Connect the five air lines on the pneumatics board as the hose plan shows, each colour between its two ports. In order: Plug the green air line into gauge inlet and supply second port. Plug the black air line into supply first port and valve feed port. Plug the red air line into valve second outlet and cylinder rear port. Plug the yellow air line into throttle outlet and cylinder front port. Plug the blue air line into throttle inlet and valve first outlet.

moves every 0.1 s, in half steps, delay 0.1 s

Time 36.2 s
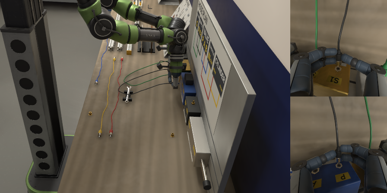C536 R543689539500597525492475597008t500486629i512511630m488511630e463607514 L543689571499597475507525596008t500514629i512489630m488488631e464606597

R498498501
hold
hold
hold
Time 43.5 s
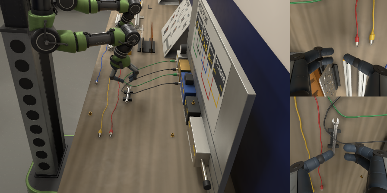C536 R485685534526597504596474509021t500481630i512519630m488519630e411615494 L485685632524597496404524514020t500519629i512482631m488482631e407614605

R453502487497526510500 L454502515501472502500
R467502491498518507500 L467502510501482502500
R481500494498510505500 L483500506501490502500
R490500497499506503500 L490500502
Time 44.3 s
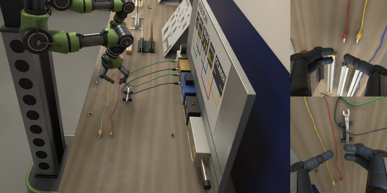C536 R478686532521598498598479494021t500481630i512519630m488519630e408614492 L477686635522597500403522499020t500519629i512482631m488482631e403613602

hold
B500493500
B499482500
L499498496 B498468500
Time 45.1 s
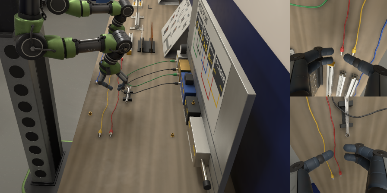C536 R476686511521598498598479494021t500481630i512519630m488519630e406614469 L476686615522597500403522498020t500519629i512482631m488482631e401613579

B496436500
B497439500
B497446500
B497454500
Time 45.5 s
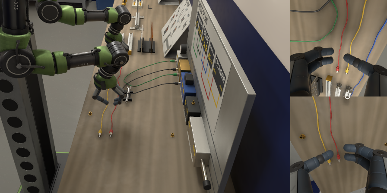C536 R475686488521598499598479494021t500481630i512519630m488519630e405614449 L474686591522597500403522498020t500519629i512482631m488482631e401613559

B497465500
B499478500
R498498507 B500491500
hold
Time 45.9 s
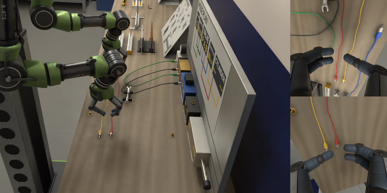C536 R474686472521598499598479494021t500481630i512519630m488519630e405614433 L473685575523597501403523498020t500519629i512482631m488482631e400613543

hold
hold
hold
hold
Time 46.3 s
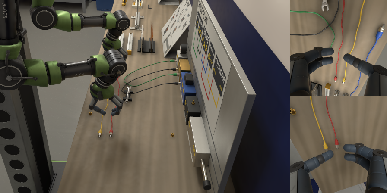C536 R474686474521598498598479494021t500481630i512519630m488519630e404614434 L474686577522597500403522498020t500519629i512482631m488482631e400613544

hold
hold
hold
hold
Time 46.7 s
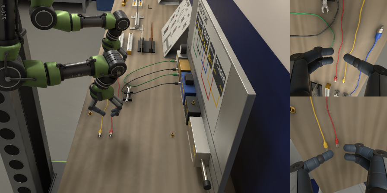C536 R474686473521598499598479494021t500481630i512519630m488519630e404614434 L473686576522597500403522498020t500519629i512482631m488482631e400613544

R500502500t500498500i500502500m500502500 L507508519t500502500i500498500m500498500
R501508497501500502500 L514514538501500502500
R502514495499500504500 L524524570501498504500
R504518492500500506500 L529532596502498506500
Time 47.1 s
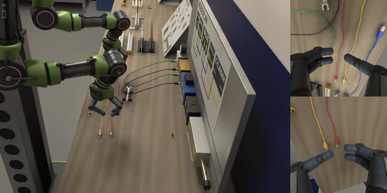C536 R474686473520598498598480494024t500479630i512520630m488520630e404614434 L474687578522597500403522498023t500521629i512481631m488481631e401613544

R504522492500500506500 L530534617503498508500
R504522492500500506500 L523532628503500508500
R504524492500500506500 L513528634503500508500
R503522490500500506500 L503522635502500510500
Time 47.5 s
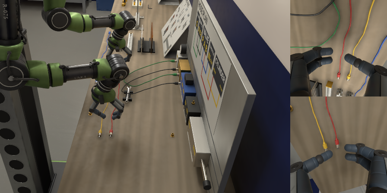C536 R475689472517599499598483494025t500479630i512520630m488521631e406614435 L479692594519598501402519498024t500521629i512480631m488480631e414616548

R503524490501500508500 L493518637502500510500
R501522491501500508500 L483512634500500511500
R501520491 L477508619499500509500
R502516493501500504500 L476502598501500508500
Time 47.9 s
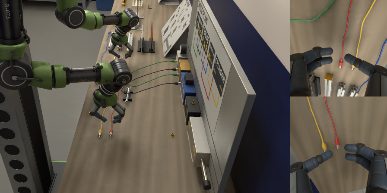C536 R475693471513599499599487494025t500479630i512520630m488521631e409615437 L478695614515599500401515498024t500521629i512480631m488480631e426616558

R500512494501500504500 L479500570500500506500
R501508496 L483498547
L488498526
R499502496
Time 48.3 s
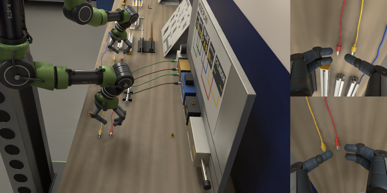C536 R476695470511599499599489494025t500479630i512520630m488521631e410615438 L475696628511599500401511498024t500521629i512480631m488480631e432614565

hold
hold
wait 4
R495500498 L497496497
hold
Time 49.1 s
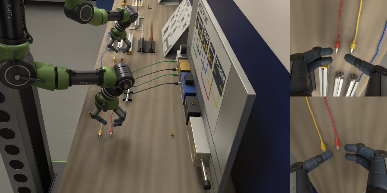C536 R476695470510599499599490494025t500479630i512520630m488521631e410615438 L475696629511599500401511498024t500521629i512480631m488480631e433614566

hold
hold
hold
R500516500499496504500 L502516495500500506500
R503534501500494511500 L508532493500502513500
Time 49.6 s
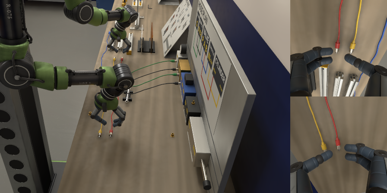C536 R475696470510599499599490494025t500479630i512520630m488521631e410615438 L474696629510599500401510498024t500521629i512480631m488480631e432614566

R505548502500490517500 L511546490500504517500
R504550505501490519500 L513550489501504519500
R503544503 L509546490501504515500
R501538502 L504538492
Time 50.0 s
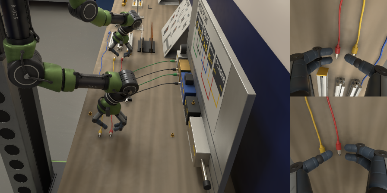C536 R476702470502600500600498499025t500479630i512520630m488521631e416616440 L476702628502600500400502499024t500521629i512480631m488480631e437613569

R497530499 L499528496
R495522498 L497520499
R497516499 L497514499
R499510498 L497510499
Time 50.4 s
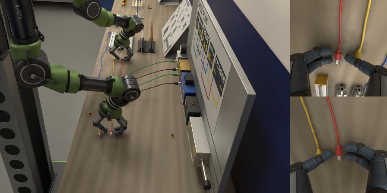C536 R476707470500600500600500500025t500479630i512520630m488521631e420616442 L476707627500600500400500500024t500521629i512480631m488480631e440612572

R500508500 L499506498
hold
hold
Lt500501501
hold
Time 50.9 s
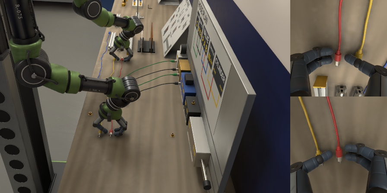C536 R476708470500600500600500500025t500479629i512520630m488521631e421616442 L476708627499600500400499500024t500521629i512480631m488480631e441612573

hold
R500500500t500504501i500495500m500495500 L499500498t500496501i500505500m500505500
hold
Rt500504501i500495500m500495500 Li500505500m500505500
R500502500t500505500i500495500m500495500 Lt500495501i500505500m500505500
Rt500505500i500495500m500495500 L501502497t500495500i500505500m500505500
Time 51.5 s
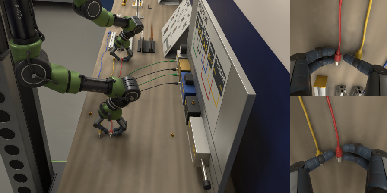C536 R476708471500600500600500500016t500483629i512516630m488516631e421616442 L476708627499600500400499500016t500517629i512485631m488485631e441612573

Rt500505500i500495500m500495500 Lt500495500i500505500m500505500
Rt500499501i500495500m500499500 Lt500501500i500505500m500501500
Rt500501499i500499499m500499499 L499502498t500499500i500501499m500502499
Rt500504498i500498498m500497498 Lt500496498i500502498m500503498
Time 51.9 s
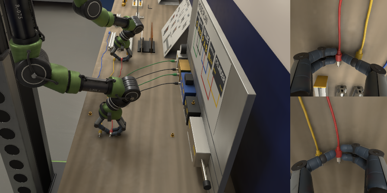C536 R476708471500600500600500500009t500486629i512512631m488513631e421616442 L476708627499600500400499500009t500514629i512489631m488488631e441612573

Rt500507496i500496497m500495497 Lt500493496i500504497m500505497
Lt500493496
Rm500495498 Lm500505497
Rt500503499i500497499m500497499 Lt500494498
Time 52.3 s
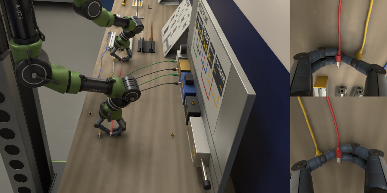C536 R476708471500600500600500500008t500487628i512512630m488512630e421616442 L476708627499600500400499500008t500513628i512489630m488488630e441612573

hold
hold
R497496499 L499496498
R497488499 L499488498
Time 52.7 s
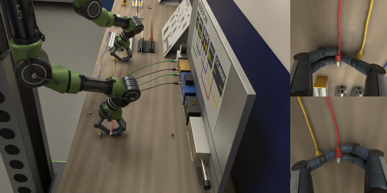C536 R476708471500600500600500500008t500487628i512512630m488512630e421616442 L476708627500600500400500500008t500513628i512489630m488488630e441612573

R497478499 L499476498
R499468498500496494500 L502458493501504496500
R499458498502490487500 L505436485499510492500
R501440496503484478500 L507410472498518488500
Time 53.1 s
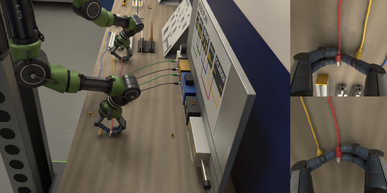C536 R476705471502600500600498500009t500487629i512512630m488512630e418616441 L477705627500600500400500501008t500513629i512489630m488488630e438613570

R500422494504480471500 L506386459498524484500
R499404492505478466500 L507372444498528482500
R500394489506476464500t500505498i500496498m500496498 L511368432499530479500
R505388490508476463500 L524376419498532477500
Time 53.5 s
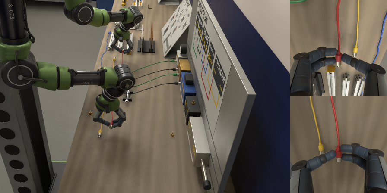C536 R477693470516599503598484510009t500487629i512512630m488512630e407615436 L479688621508600499401508513008t500513629i512489630m488488630e429615560

R516388490510474464500t500506497i500495498m500495498 L539390409498532477500
R528394490512470468500i500495497 L557412398496534476500
R539402490513468472500 L571434391494534477500
R552416485514466476500m500494497 L580452386494532477500
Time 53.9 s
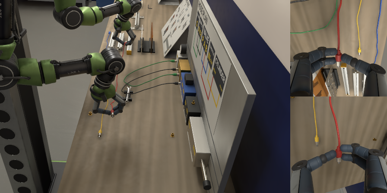C536 R480677469532594512591466522008t500487629i512512630m488512630e398613433 L485672608520598496406520529008t500513629i512489630m488488630e421616553

R562426484513464478500 L582462381492532477500
R570438475512462481500t500504498i500497498m500496498 L579466378492530477500
R574444469511460483500 L572468371490530478500
R572448459511460483500 L563466369488530479500
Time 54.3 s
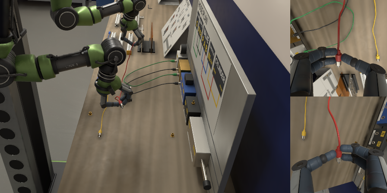C536 R490665467539588526581454536008t500487629i512512630m488512630e400613437 L498666590529595489415531543008t500513629i512489630m488488630e419616552

R567448450509458484500 L554466363486532480500
R562450441505458483500 L545464360485532482500
R555454435501458485500 L537464357485532482500
R551464435497458486500 L526464356483530483500
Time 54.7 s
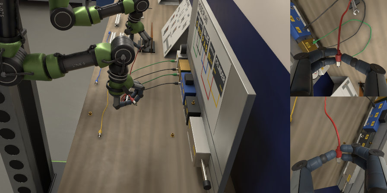C536 R500658460539584539568446550008t500487629i512512630m488512630e406615442 L507661570536591478426542553008t500513629i512489630m488488630e417616552

R547474436494456489500 L517462355484530485500
R545490443491456493500i500496499 L508466354482532485500
R543504450486458497500t500505497 L506470353485536488500
R545518465483458500500t500506497i500495498 L509486356488540491500
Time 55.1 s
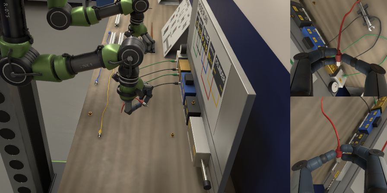C536 R507654452535582545553443563008t500487629i512512630m488512630e413616443 L510656550538587468437550560008t500513629i512489630m488488630e415616552

R546532479482460502500m500495497 L516504362493546494500
R547544495478460504500 L526528380502548499500
R548554508478462504500i500495497m500495498 L537548403510550503500
R545556518476462504500t500507496 L546562428518548504500
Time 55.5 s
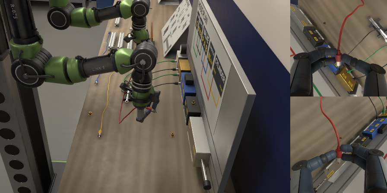C536 R515659448523587543536451579008t500487629i512511631m488512630e425616442 L513656527531584456456554572008t500513629i512489630m488488630e421616553

R542556523477462506500 L549570448524546506500
R539554526477462506500 L549568459526544507500
R538554529477462506500 L547566466528544507500
R539554531477462506500 L543562467528544507500
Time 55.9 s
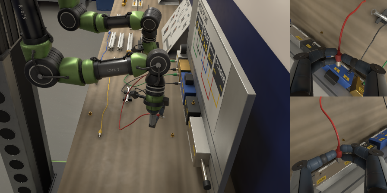C536 R521667450514592537522461589007t500487629i512511630m488512630e431615443 L519666520519589459471545585008t500513629i512489630m488488630e430615550

R543554531477462506500 L546560468528544507500
R554562531479462506500 L554564467529544509500
R562568530481464505500 L564568470527542509500
R564568523484472504500 L566570478522534507500
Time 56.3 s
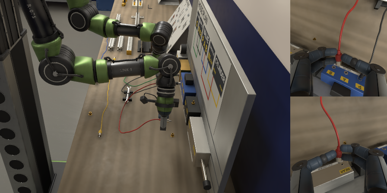C536 R528677455502596526503474596007t500487629i512511630m488512630e444613446 L528677514505596472493529596008t500513629i512489630m488488630e447612543

R561560516490480502500 L565564485515524505500
R548544508 L553552493509514501500
R534530505 L539536496
R518516502 L522522501
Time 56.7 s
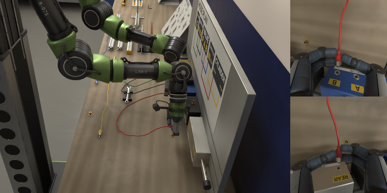C536 R538687458498598521492479597007t500487629i512511630m488512630e454610448 L537687512498598479505521598008t500513629i512489630m488488630e460606537

hold
R502502499 L503502501500500500500
hold
hold
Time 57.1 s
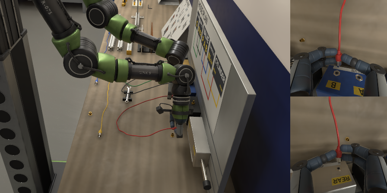C536 R540688458499598521492479597007t500487629i512511630m488512630e456609449 L539689512499598480506520598008t500513629i512489630m488488630e462605537

hold
hold
hold
hold
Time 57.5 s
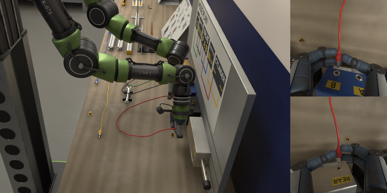C536 R540688458499598521492479597007t500487629i512511630m488512630e456609449 L540689512498598480506520598008t500513629i512489630m488488630e462605536

R497498503 L496498501
hold
R499498503
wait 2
R504498499 L504496499499500498500
R509498497 L511494496
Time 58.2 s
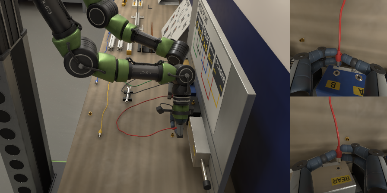C536 R540688458499598521492479597007t500487629i512511630m488512630e456609449 L540689512498598480506520598008t500513629i512489630m488488630e462605537

R514498497499502498500 L515494495
R516498498 L516496496
hold
L504498501
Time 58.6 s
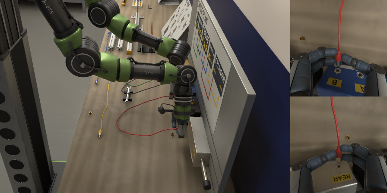C536 R542688458499598521493479598007t500487629i512511630m488512630e458608449 L542688512499598479506521598008t500513629i512489630m488488630e464604536

hold
R498498501
hold
hold
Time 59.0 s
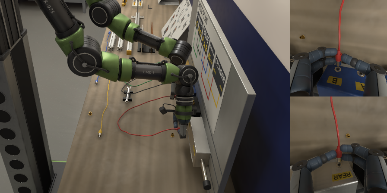C536 R543688458500598521493480598007t500487629i512511630m488512630e459608449 L542689512499598479506521598008t500513629i512489630m488488630e465604536

R509498501 L509498501500502500500
R515498501 L517498500
R515498501 L517498500
hold
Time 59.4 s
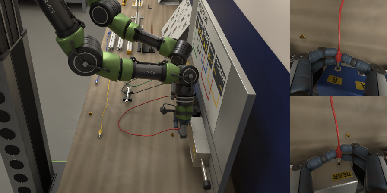C536 R544688458500598521493479598007t500487629i512511630m488512630e460607449 L543688512499598479507521598008t500513629i512489630m488488630e466603535

hold
R500498500500500500500
hold
hold
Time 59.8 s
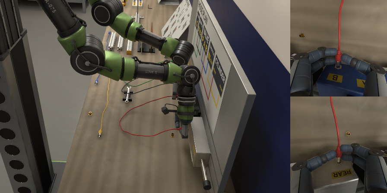C536 R544688458499598521493479598007t500487628i512511630m488512631e462607449 L545688512499598479507521598008t500513629i512489630m488488630e468602535

R502498499499498498500t500508496i500494497m500493497 L502498499499500498500t500493496i500506497m500506498
R504498501t500512492i500490495m500490494 L504498501t500488492i500510494m500509496
R509498501t500513491i500489494m500489493 L508498499t500487491i500511494m500510495
R513498500 L511498500m500511495
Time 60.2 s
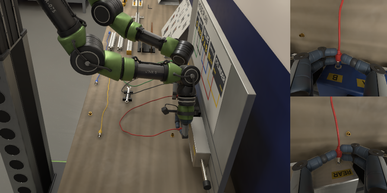C536 R545689457500598520492480598007t500488628i512511630m488512630e461607449 L545689512499598479507521598007t500512628i512489630m488488630e467602535

R517498500t500512492m500489494 L515496501i500511494
R519496499 L519496499m500511494
R522496501t500512493 L522496501
R523496500501500497500 L523496500499498498500
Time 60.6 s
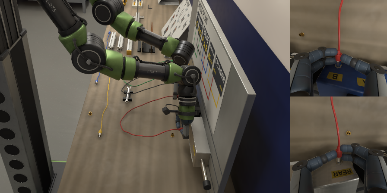C536 R545689457499598520492480598006t500488628i512511630m488512630e463606450 L546689511499598479507521598006t500512627i512489630m488488630e470600534

R528496500 L526496501
R530496500 L530496500
R532496501 L532496499
R526498501500500500500 L528496500
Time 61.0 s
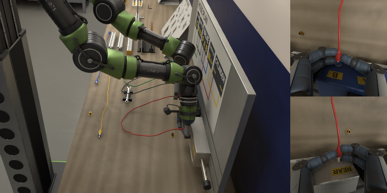C536 R547689457500598521491480598006t500489628i512512630m488512630e465605450 L547689511499598479507521598006t500512627i512489630m488488630e472599534

hold
hold
R515496501 L517496500
R506496500 L506496500
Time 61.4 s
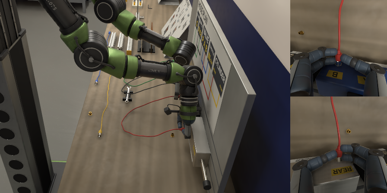C536 R547689457500598520491480598006t500489628i512512630m488512630e466604450 L547689511499598479507521598006t500512627i512489630m488488630e472599534

R498498501 L498498501
R494498500 L492498501
R492498501 L492498501
hold
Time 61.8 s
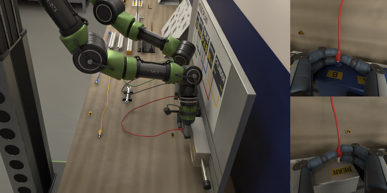C536 R547689457500598520491480598006t500489628i512512630m488512630e463606449 L547689511500598479506521598006t500512627i512489630m488488630e469601535

hold
hold
hold
hold
R498498501t500512492 L496498501t500488493i500510495
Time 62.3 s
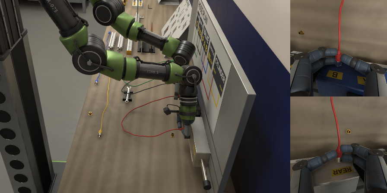C536 R547689458500598521491480598006t500489628i512511630m488512630e462606449 L547689511500598479506521598006t500512627i512489630m488488630e468601535

R500498500t500508495i500493496m500493496 L498498501t500492496i500506497m500507496
R500496500t500499499i500501499m500501499 L500496500t500501499i500498499m500499498
R500494500t500493501i500507500m500506500 L498494501t500507502i500493501m500494500
R499488498t500492502i500507501m500507501 L499488503t500508502i500492501m500493500
R497478497t500493502i500507501m500506501 L496478506t500507502i500493501m500494501
